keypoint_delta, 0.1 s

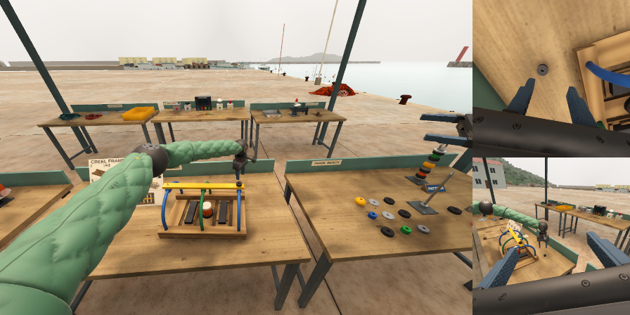R 608 179 478, -81 7 58, 54 -26 80, 110. L 23 629 810, 0 100 -1, -53 -1 -85, 52. Base. Head -4 31. Camera 757, 0 52 85, 100 0 0

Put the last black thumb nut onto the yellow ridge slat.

R500500500 L501544517507501498494500505 B500500500 E501500
